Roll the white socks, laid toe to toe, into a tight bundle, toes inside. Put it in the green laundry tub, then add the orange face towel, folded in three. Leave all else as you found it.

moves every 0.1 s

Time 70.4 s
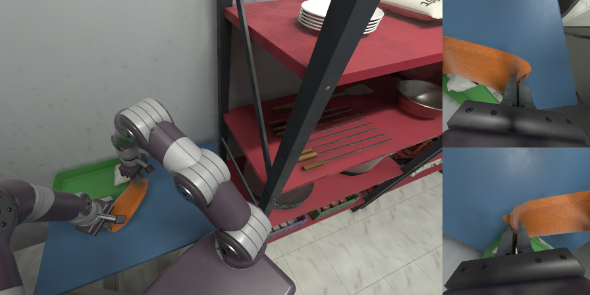C549 R416673350490599492465490407010e462570323 L400674308488598517465512407007e422557265

R479497505502520502500 L451496518503519507500
R476499503502519502500 L452497520504517506500
R474500503502517502500 L452499522504517506500
R472500503502517502500 L452499523504517506500
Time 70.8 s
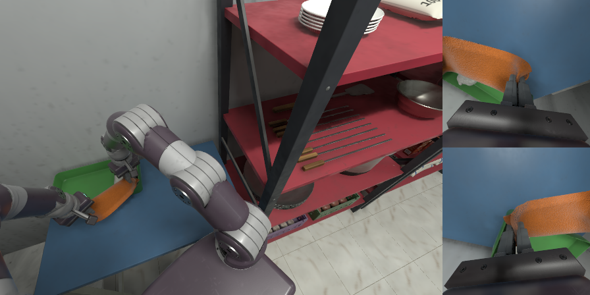C549 R407672352487599498443491419010e458573322 L382673316486596525443513419007e412563266

R473500503502517501500 L453499522505516506500
R473500503502517501500 L453499522505516506500
R473500503503517502500 L454498522505516506500
R474500503503517502500 L454498523505516506500
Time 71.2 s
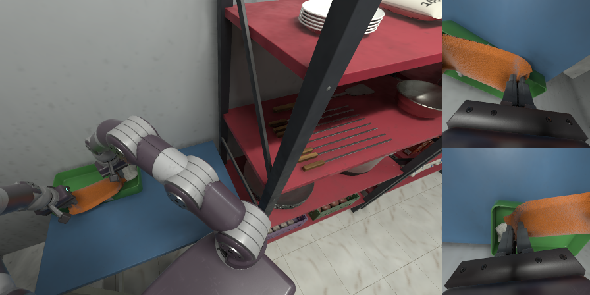C549 R395673354486599504424492436010e452581320 L361674326487593534424512436007e402574267

R474500503502517502500 L454498523505516506500
R474501503502517502500 L454500523505516505500
R477504503502515502500 L459503520505514505500
R481509502502512501500 L467507517504512504500
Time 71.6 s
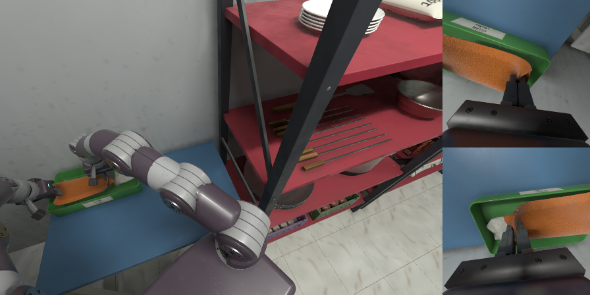C549 R382674355485598511409491459010e447591318 L340675337490589544410510458007e391592268

R490517501501508501500 L480515510503508503500
R497525500 L492524504
R501529500 L498529501
R503531500 L501531500
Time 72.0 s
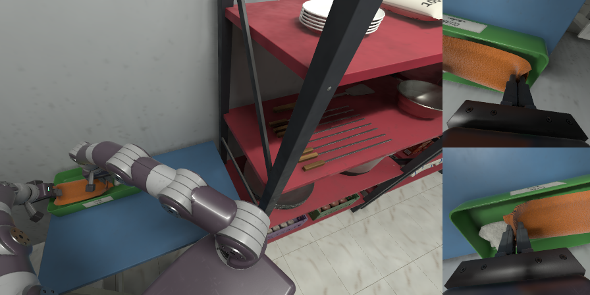C549 R378684356485598513407491465009e444602318 L334685340492588546407510465007e388611269

R503532499 L501531500501500501500
R503530499501500500510 L501528499501500501508
R505519500501500499505 L502517499500500502500
R507506501501500498520 L503504500500500503515
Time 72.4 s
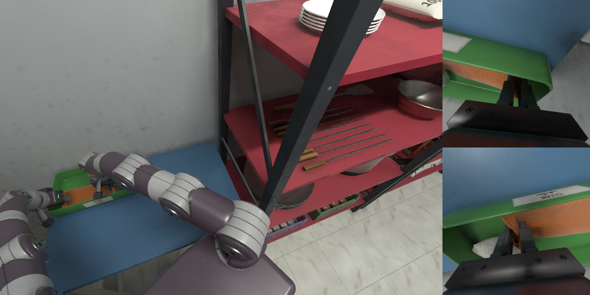C549 R378696356486598514407492465015e443612318 L334697340491588547406509466015e389623268

R509500502501500498500 L504498500500500503500
R509499502501500498500 L505498499499500502500
hold
hold
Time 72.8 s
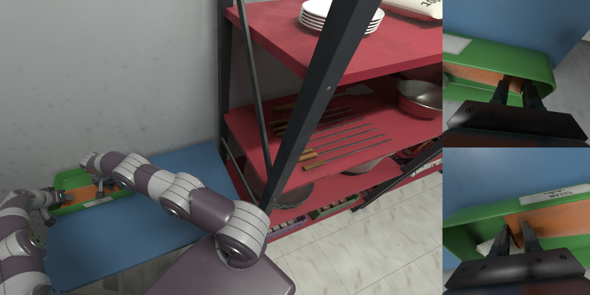C549 R380696357489598515406495465029e443611319 L335696340488588546406505466030e389619269

R502500499
hold
hold
hold
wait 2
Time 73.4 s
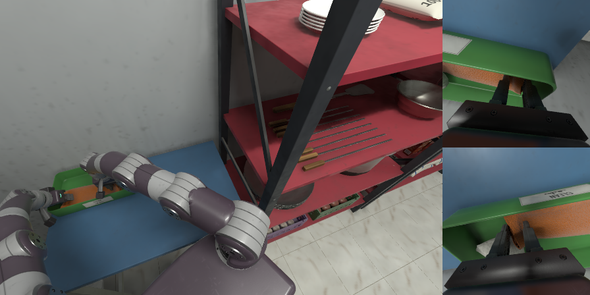C549 R381696357489598515406495465029e443611319 L335696340488588546406505466030e389619269

R503499500 L503498499
hold
hold
L503499498
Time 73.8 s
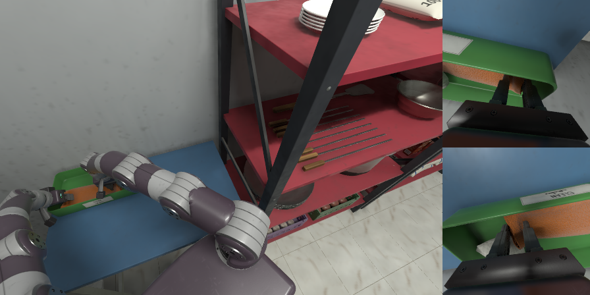C549 R381696357489598515406495465029e443611319 L335696340488588546406505466030e389619269

hold
L502498499
R502495499 L502495499
R502480499 L502480498
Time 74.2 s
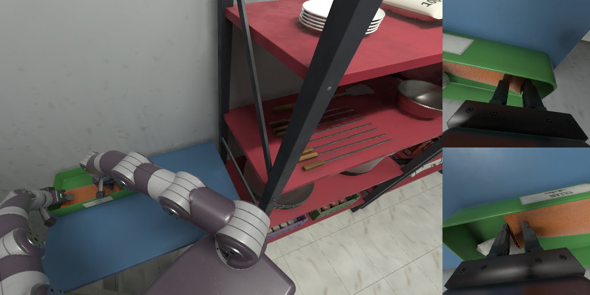C549 R381695357489598515406495465029e444610319 L335695340488588546406506466030e389618269

R503464498500500500503 L503463497500500500503
R504456496 L504455495
R507457494499500500510 L506457492499500500509
R516466490 L512466487498500500500
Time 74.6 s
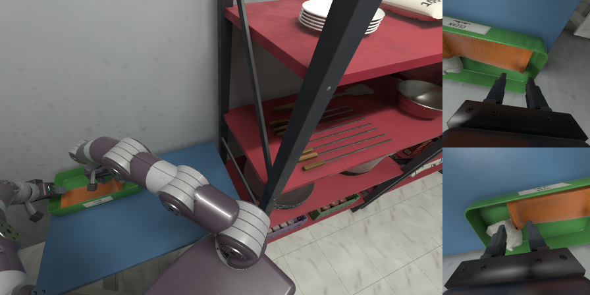C549 R383677355488598515407494465043e445595318 L336677338488588546406505465042e390599268

R528477485499500499512 L519477480497500499513
R537483480 L524484475497500499500
R542487477499500498513 L527488471496500499513
R543489476498500498500 L528490469495501498500
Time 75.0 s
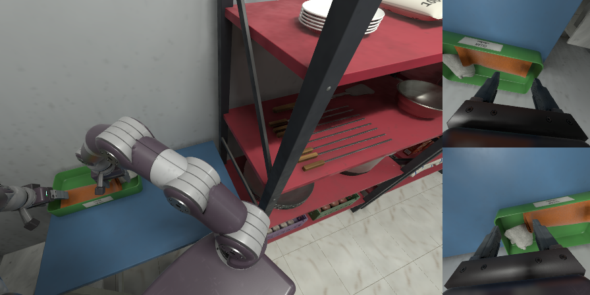C549 R398671346490599514407495465067e453575314 L346671327489590541406504465068e394580264

R543490476498500498513 L528491470495501498513
R543490477e519468491 L527491470496500499500e507487494
R543490477498500498513 L527491470496500499513
R543490477 L528491469495500499500
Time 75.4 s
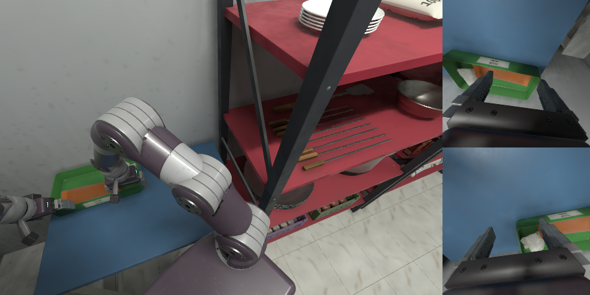C549 R414667338491599512407496465093e462560309 L356667316490592537406504465094e401569258

R540491478 L526491472495500498500
R526494486499500499500 L517494483
L506499494
hold
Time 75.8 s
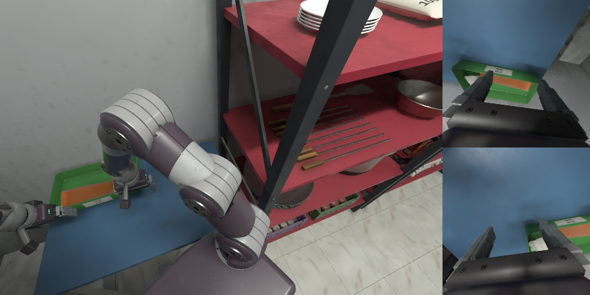C549 R425665332492599511407496465093e468554306 L363665308491594533406504465094e405563255

hold
hold
hold
hold
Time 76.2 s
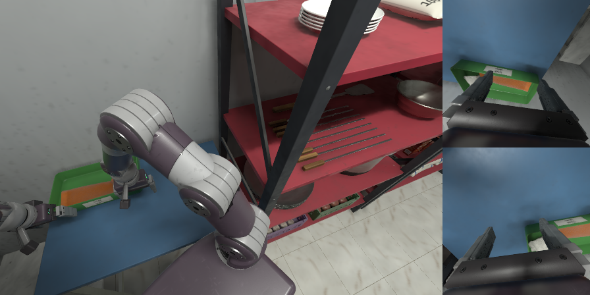C549 R425665332492599511406496465093e468554306 L363665308492594533406504465094e405563255

R501499499
hold
hold
hold
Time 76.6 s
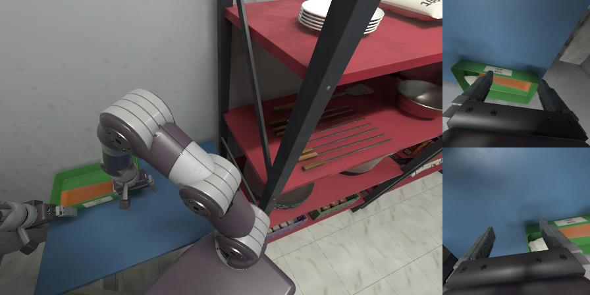C549 R425665332492599511406496465093e469554306 L363665308492594533406504465094e405563254

hold
hold
hold
hold
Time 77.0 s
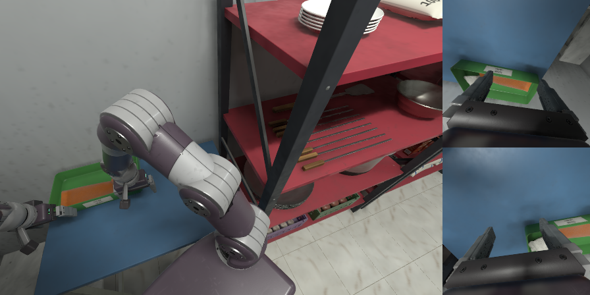C549 R425665332492599511406496465093e468554306 L363665308492594533406504465094e405563255

hold
hold
hold
hold
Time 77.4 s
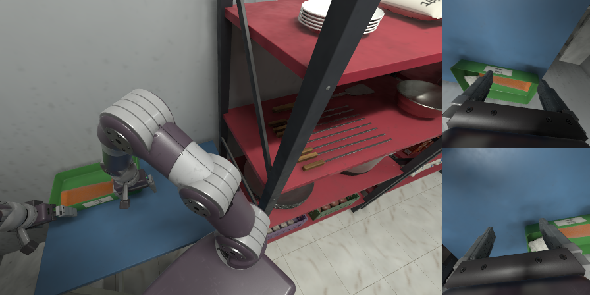C549 R425665332492599511406496465093e468554306 L363665308492594533406504465094e405563255

done
